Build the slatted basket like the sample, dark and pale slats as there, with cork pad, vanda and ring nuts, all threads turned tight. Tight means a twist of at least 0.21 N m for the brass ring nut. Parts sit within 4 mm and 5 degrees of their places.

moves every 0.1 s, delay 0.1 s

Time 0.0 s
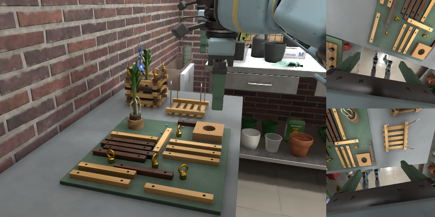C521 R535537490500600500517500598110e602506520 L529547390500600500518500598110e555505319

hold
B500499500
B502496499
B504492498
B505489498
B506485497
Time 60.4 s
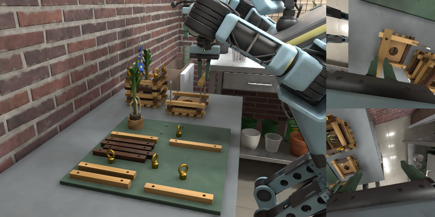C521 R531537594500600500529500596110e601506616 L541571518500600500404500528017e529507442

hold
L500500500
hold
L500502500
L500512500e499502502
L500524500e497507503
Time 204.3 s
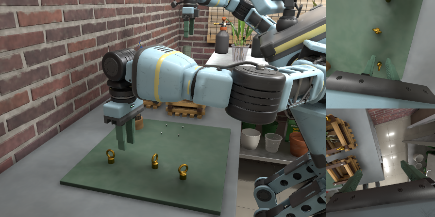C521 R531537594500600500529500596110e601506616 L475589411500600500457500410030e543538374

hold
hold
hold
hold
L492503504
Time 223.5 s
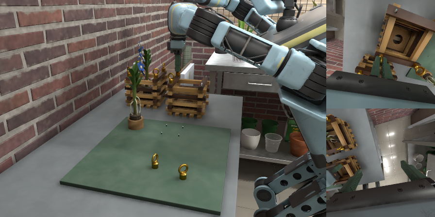C521 R531537594500600500529500596110e601506615 L516568541500600500479500402007e532516465

hold
hold
L500501500500525500500e500500500
L500502500500550500500
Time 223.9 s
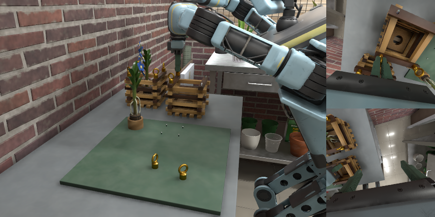C521 R531537594500600500529500596110e601506616 L516568541500600500483500401005e532516465

L500502500500558500500
L500502500500559500500
L500502500500560500500
L500502500500560500500
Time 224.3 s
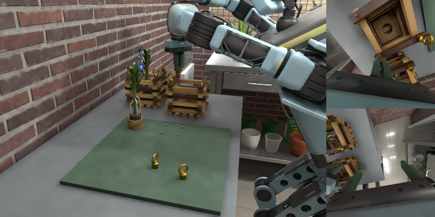C521 R531537594500600500529500596110e601506616 L516568541500600500417500445005e531518466

L500502500500560500500
L500502500500560500500
L500502499500559500500
L500502499500560500500e498504499
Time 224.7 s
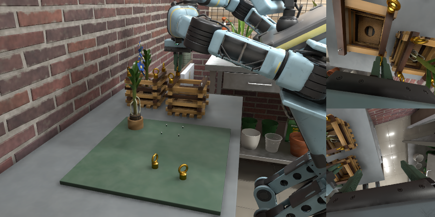C521 R531537594500600500529500596110e601506616 L516568541500600500409500541005e530522466

L499502500500560500500
L499502500500560500500
L499501500500560500500
L499501500500555500534
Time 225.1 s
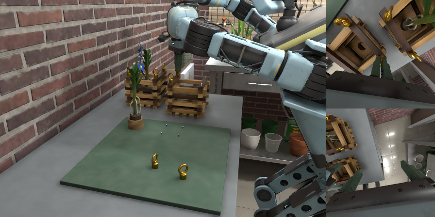C521 R531537594500600500529500596110e601506616 L516568541500600500476500597005e529524466

L499501500500534500500
L500500500500513500500
hold
L500500500500496500500
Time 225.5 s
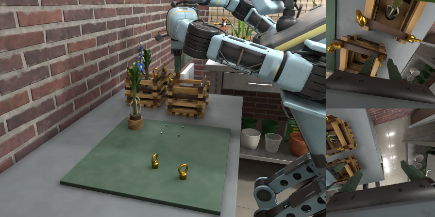C521 R531537594500600500529500596110e601506616 L516568541500600500517500598039e529525466

L500500500500475500500
L500500500500453500500
L500500500500442500500
L500500500500440500500e502492500
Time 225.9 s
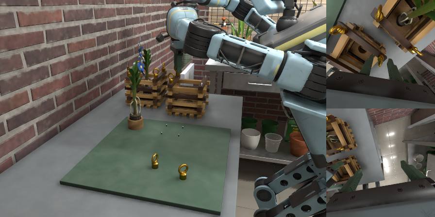C521 R531537594500600500529500596110e601506616 L516568541500600500470500595039e529525466

L500500500500441500500
L500500500500440500500
L500500500500441500500
L500500500500440500500
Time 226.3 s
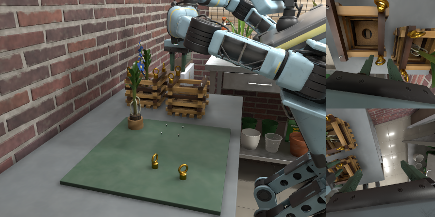C521 R531537594500600500529500596110e601506616 L516568541500600500407500536039e530522465

L500500500500441500500
L500500500500441500500e504489500
L501500500500441500500
L500499500500441500487
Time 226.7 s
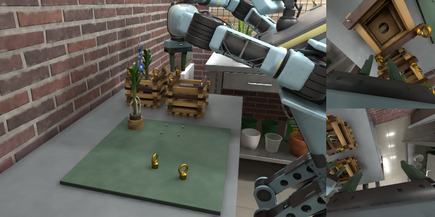C521 R531537594500600500529500596110e601506616 L516568541500600500414500450039e531519465

L500500500500441500500
L500500500500445500460
L500500500500465500500
hold
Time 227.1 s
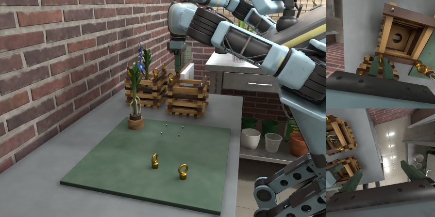C521 R531537594500600500529500596110e601506616 L516568541500600500472500404013e532515465

L500500500500498500500
L500500500500504500500
L500500500500525500500
L500501500500547500500
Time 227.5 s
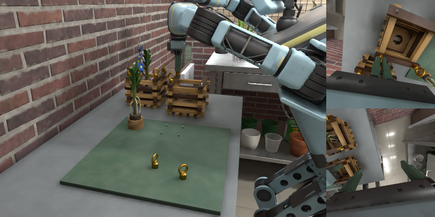C521 R531537594500600500529500596110e601506616 L516568541500600500480500402006e532515465

L500501500500557500500
L500501500500559500500
L500501500500560500500
L500501500500560500500
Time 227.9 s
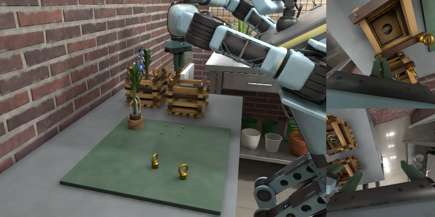C521 R531537594500600500529500596110e601506616 L516568541500600500417500445005e531519465

L500501500500559500500
L500501500500559500500e498505501
L500501500500560500500
L500501500500560500500
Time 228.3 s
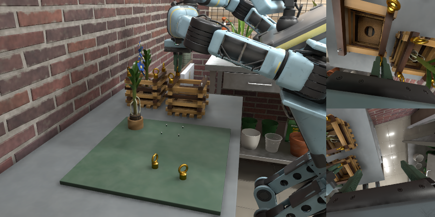C521 R531537594500600500529500596110e601506616 L516568541500600500409500541005e530522465

L500501500500560500500
L500501500500559500500
L500501500500560500500
L500500500500556500500
